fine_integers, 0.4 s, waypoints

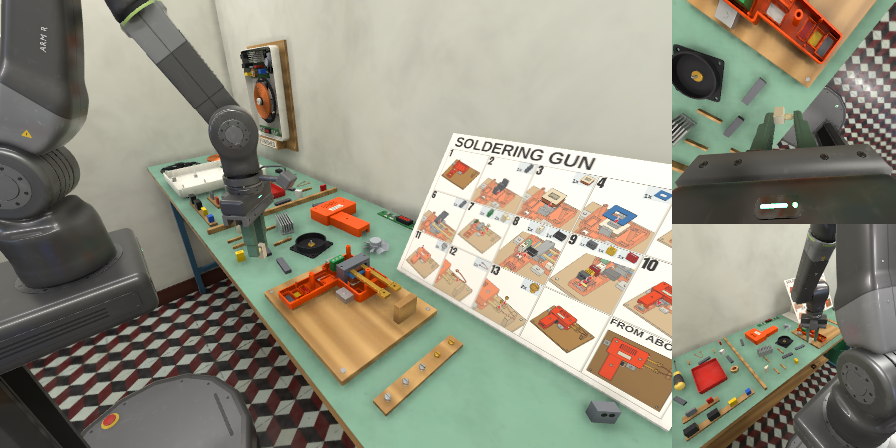R 362 -182 88, 0 -1 -100, -77 -64 0, 26. Base. Camera 191 -701 402, 51 72 -47, 80 -60 -5
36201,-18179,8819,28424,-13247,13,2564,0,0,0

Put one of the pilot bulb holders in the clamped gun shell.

39878,-24644,11632,30136,-8882,-2,1976,4,9,1
